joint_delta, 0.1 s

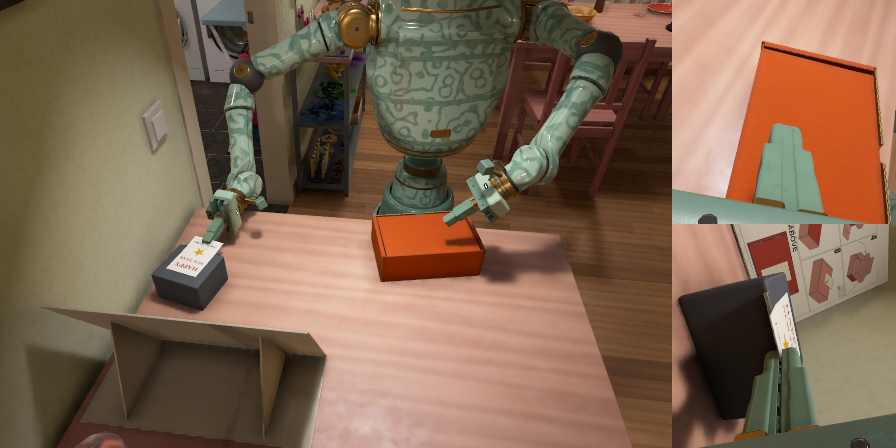R joints 13 72 -52 77 -54 -52 80, 477 -628 79, 93 -36 -12, 11 -3 99, 0. L joints 103 5 -136 69 1 35 73, 536 -77 148, -1 -76 -65, -100 2 0, 0. Torso joints 352. Base. Camera 1371 -395 826, -78 6 -63, 8 100 -1

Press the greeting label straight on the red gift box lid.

R500499499499500501498499 L500500500499500501500500
